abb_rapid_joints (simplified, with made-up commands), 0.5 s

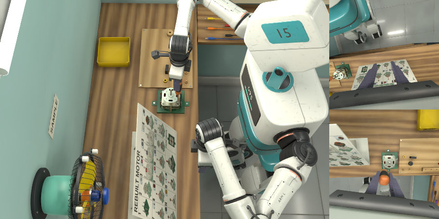R joints 106 49 -90 122 -74 95 93, 364 -181 220, 0 0 -100, -34 -94 0, 31. L joints 109 47 -79 121 -66 104 -111, 339 177 283, 0 0 -100, 16 99 0, 51. Torso joints 371. Base. Camera 526 628 1578, -6 -46 -89, -99 14 -1
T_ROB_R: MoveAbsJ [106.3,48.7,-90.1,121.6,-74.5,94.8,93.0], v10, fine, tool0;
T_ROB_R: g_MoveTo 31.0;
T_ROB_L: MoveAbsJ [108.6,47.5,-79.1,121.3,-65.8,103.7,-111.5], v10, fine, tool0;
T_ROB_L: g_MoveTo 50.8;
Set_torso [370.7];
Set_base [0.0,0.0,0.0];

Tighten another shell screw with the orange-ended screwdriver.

T_ROB_R: MoveAbsJ [108.7,49.0,-93.0,121.9,-73.7,93.1,114.2], v30, fine, tool0;
T_ROB_R: g_MoveTo 21.9;
T_ROB_L: MoveAbsJ [108.6,47.5,-79.1,121.2,-65.8,103.7,-111.5], v10, fine, tool0;
Set_base [-0.1,0.0,0.0];
